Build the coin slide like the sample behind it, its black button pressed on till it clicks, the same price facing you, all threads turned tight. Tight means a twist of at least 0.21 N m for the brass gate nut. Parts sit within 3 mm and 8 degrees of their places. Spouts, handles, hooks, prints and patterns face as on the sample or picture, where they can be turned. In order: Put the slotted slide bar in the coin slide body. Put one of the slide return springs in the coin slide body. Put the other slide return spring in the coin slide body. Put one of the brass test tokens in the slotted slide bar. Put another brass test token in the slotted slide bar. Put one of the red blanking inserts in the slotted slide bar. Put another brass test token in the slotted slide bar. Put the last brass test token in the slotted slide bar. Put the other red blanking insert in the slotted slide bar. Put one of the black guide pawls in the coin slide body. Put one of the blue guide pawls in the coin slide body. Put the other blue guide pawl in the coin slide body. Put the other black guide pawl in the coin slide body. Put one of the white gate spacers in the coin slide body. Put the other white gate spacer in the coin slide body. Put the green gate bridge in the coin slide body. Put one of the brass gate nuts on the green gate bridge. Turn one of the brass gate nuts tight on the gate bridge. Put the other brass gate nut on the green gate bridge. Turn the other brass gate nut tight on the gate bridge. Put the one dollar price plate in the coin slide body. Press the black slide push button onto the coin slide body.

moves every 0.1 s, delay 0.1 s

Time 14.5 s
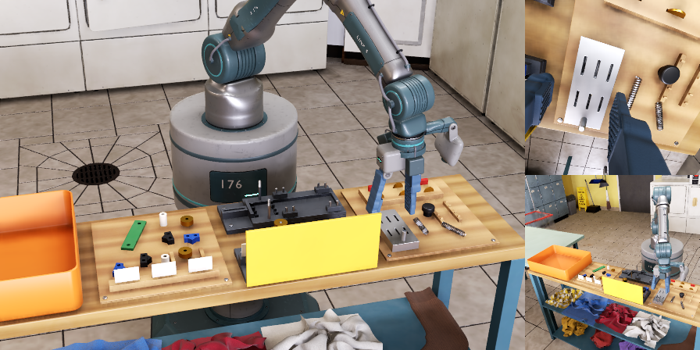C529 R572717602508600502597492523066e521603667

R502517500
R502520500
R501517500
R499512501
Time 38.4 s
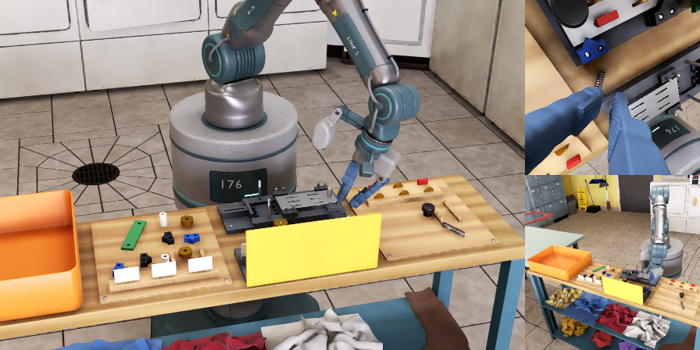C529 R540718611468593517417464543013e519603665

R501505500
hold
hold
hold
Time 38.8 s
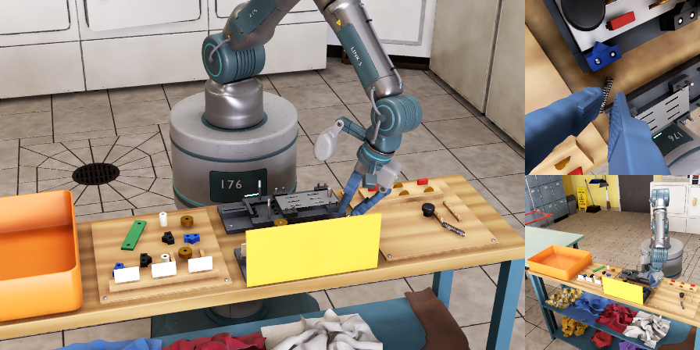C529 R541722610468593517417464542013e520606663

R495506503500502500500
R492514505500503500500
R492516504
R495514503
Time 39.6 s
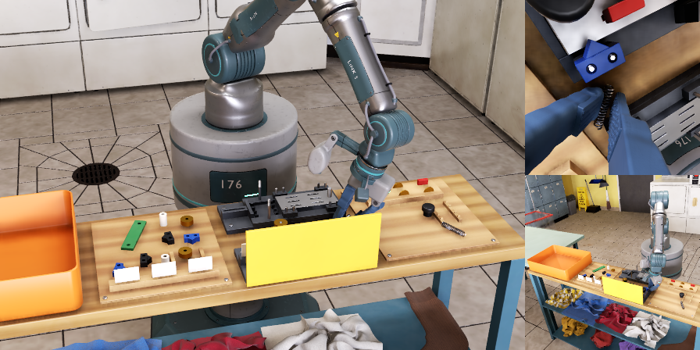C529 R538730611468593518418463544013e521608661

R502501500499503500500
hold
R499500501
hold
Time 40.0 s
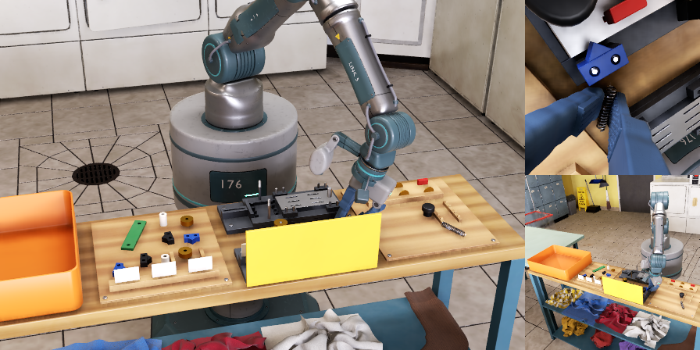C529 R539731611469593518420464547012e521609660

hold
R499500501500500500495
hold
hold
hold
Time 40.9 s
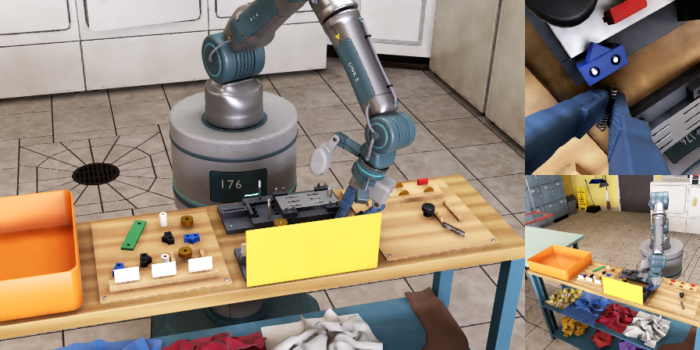C529 R539731611469593518420464547007e521609660

R504490500500493499500
R508494499499486498500
R509497499498481497510
R508498499498479496500
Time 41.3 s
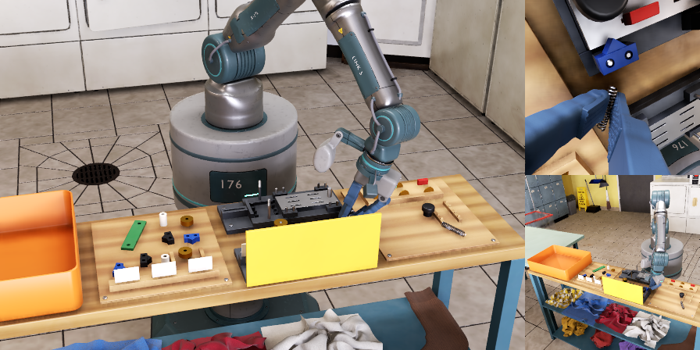C529 R542728610468594514413465535006e522608662

R507498498499479496500
R507499498499479497495
R508499499499479497492
R507500499500480496500
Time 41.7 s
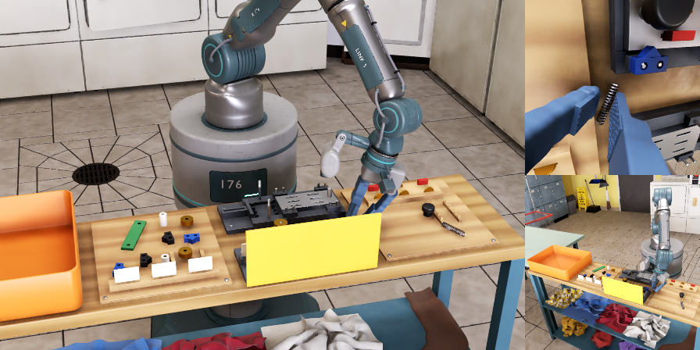C529 R545728609471596502405471506016e522605666

R504500500500488497500
R501500500500496499500
hold
hold
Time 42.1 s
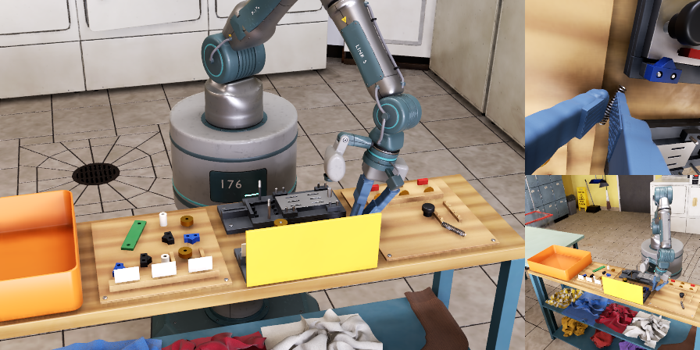C529 R547728609473596499404473491007e522603668

R499499501500500500500
hold
hold
hold
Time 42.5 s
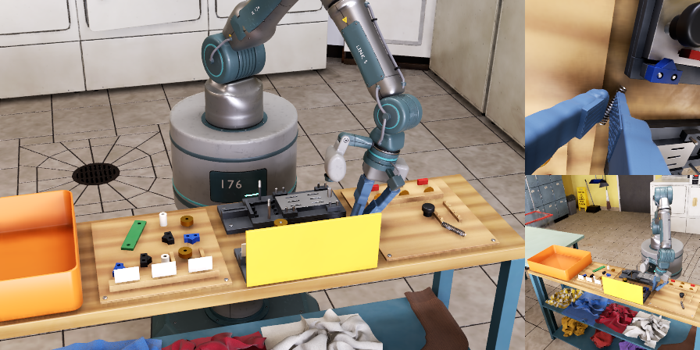C529 R547728609473596499404473490007e522603668

hold
R496495501500498495510
R493492501500495489500
R488493501501492483500
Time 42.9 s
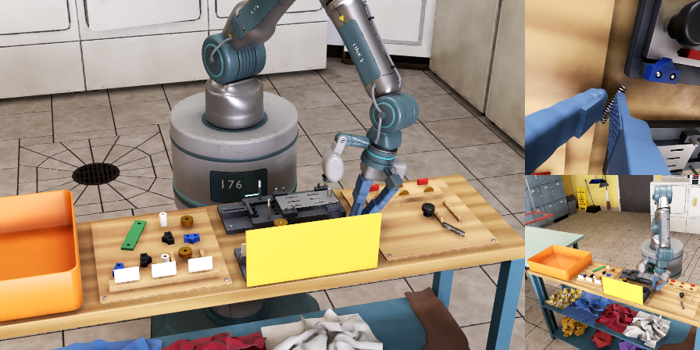C529 R546727609478598498403478488016e521602668

R486498502503491481500
R489504501502494487500
R494509500500498495500
R498509501
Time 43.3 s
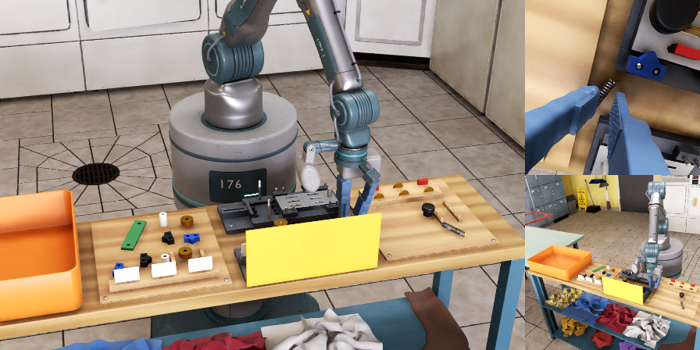C529 R542728609499600501402500478017e511597669

R500506502500500500500
R503503502
R506502503
R508501504
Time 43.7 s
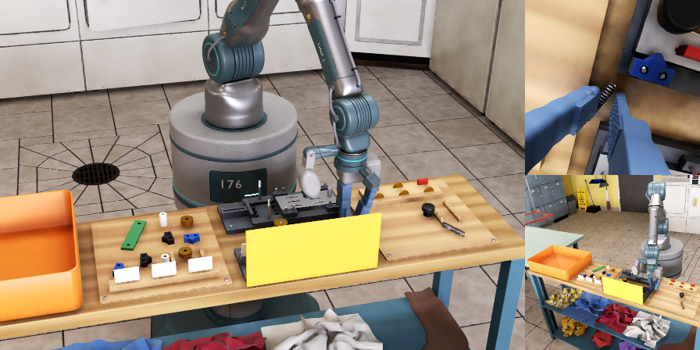C529 R543730609500600501403500478016e511598668

R508500503
R507499501
R505498501
R503498502
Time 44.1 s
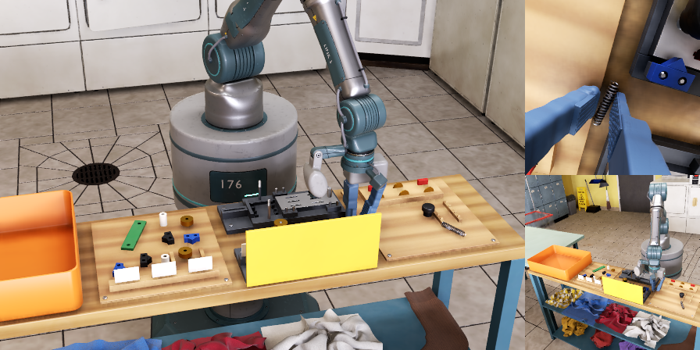C529 R546731610499600501403499478017e513599668

R502498502
hold
hold
hold
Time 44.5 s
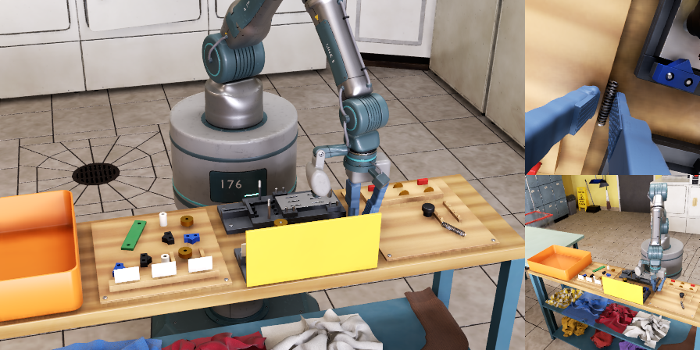C529 R547731611499600501403499478017e514599668

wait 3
R500499501
R500500502
R500499502500499499500
hold
hold
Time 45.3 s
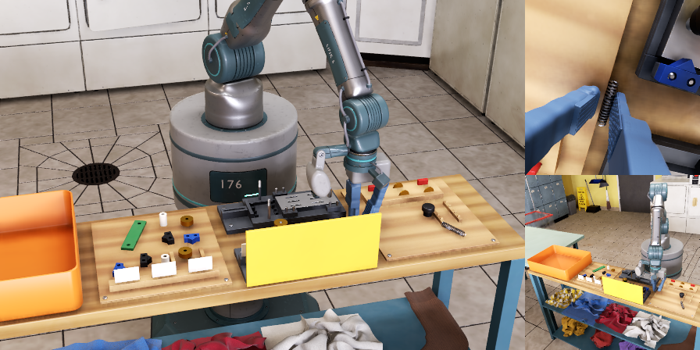C529 R547731611500600501403500477017e514599668

hold
R500499501
hold
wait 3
R500498501
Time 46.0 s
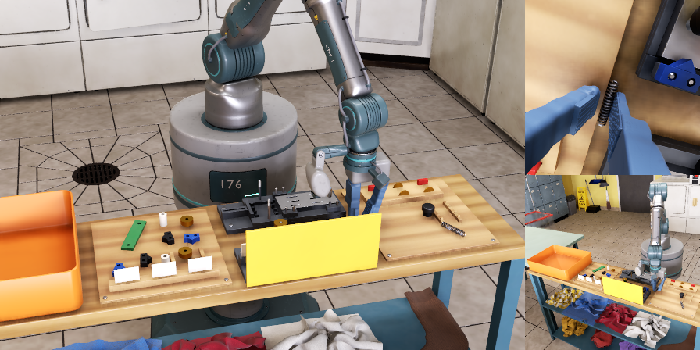C529 R547731611500600501403500477017e514599668

R500497501
R501495501
R501495501
R502495501
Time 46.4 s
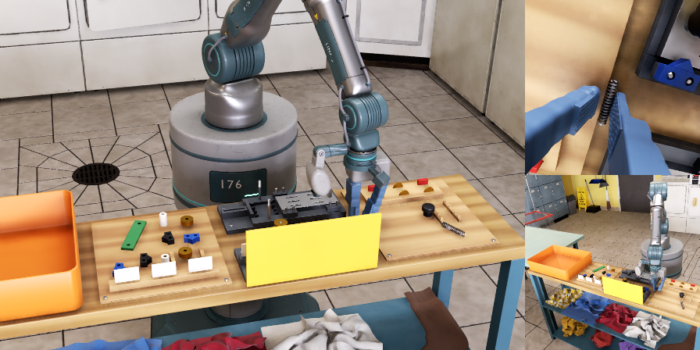C529 R547730611500600501403500477017e514599668

R502496501
R502496501
R503497501
R503498501
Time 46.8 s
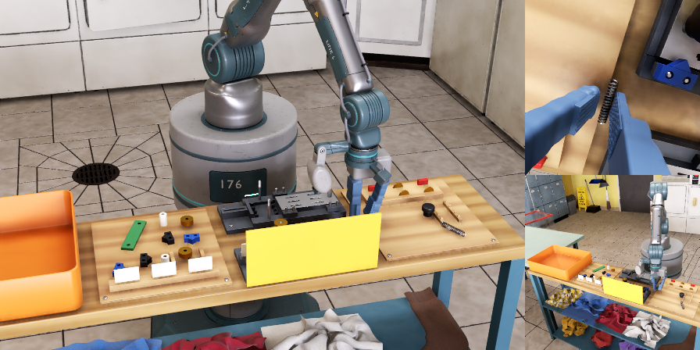C529 R548729611500600501403500477017e514598669

R503498502
R502498502
R501499502
R500501501
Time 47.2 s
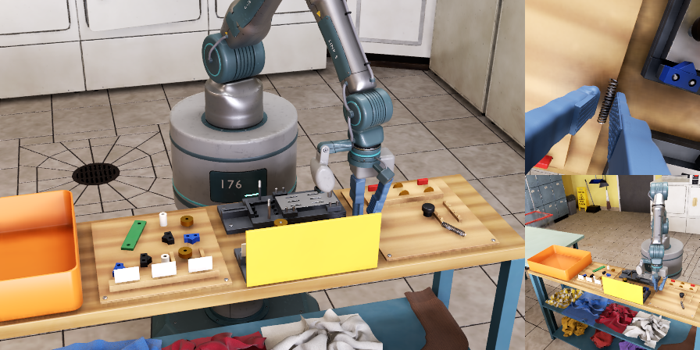C529 R550729612500600501403500477017e514598669

R499503501
R499504501499500502500
R499505501499500504500
hold
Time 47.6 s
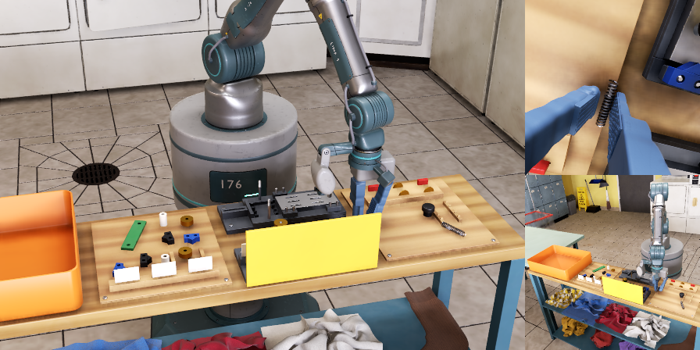C529 R550731612498600500403498477017e515599669

hold
hold
hold
R499499501500500500492
hold
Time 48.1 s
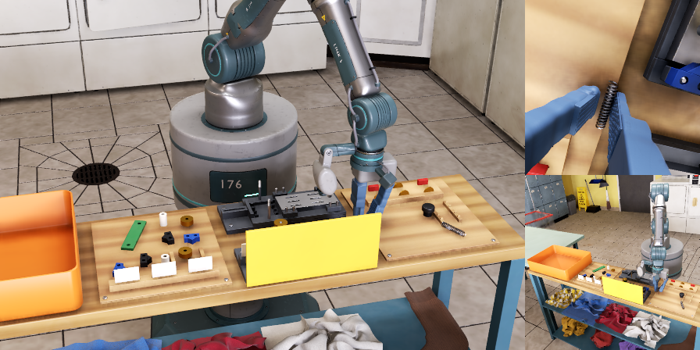C529 R550731612496600500403497477017e516600668

hold
hold
hold
hold
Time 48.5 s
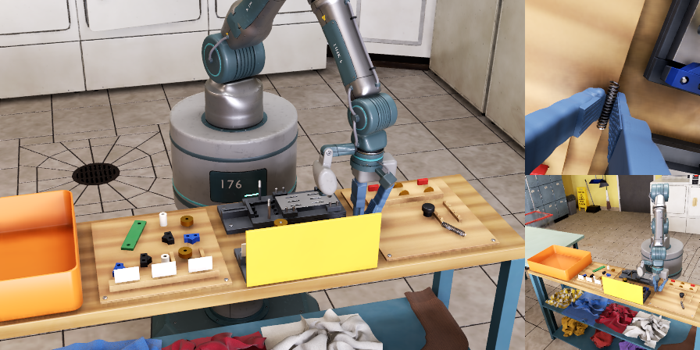C529 R550731612496600500403496477011e516600668

R499489501
R499477501
R500461500500502500500
R499449500500505501500
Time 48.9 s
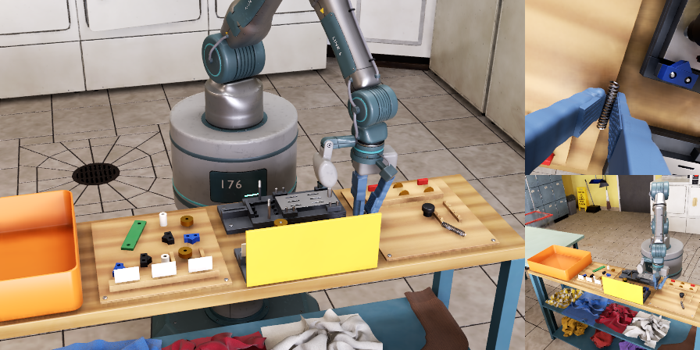C529 R550725612496600500403496477011e515598670

R494443501500514502500
R487444504500525504500
R476453507501535505500
R465465510502541506500
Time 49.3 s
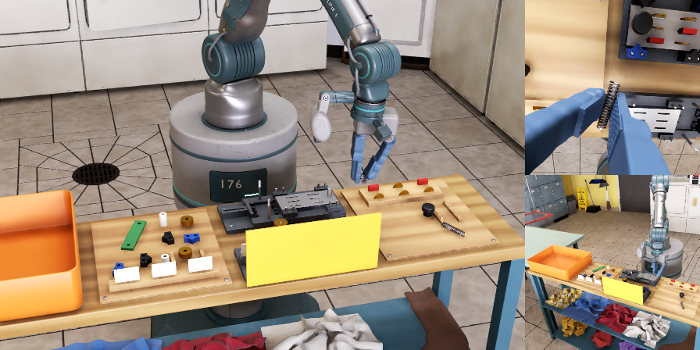C529 R546701612492600501400492505011e509590680

R457479512503544507500
R453489514504545507500
R452496516505545506500
R451499516506544505500
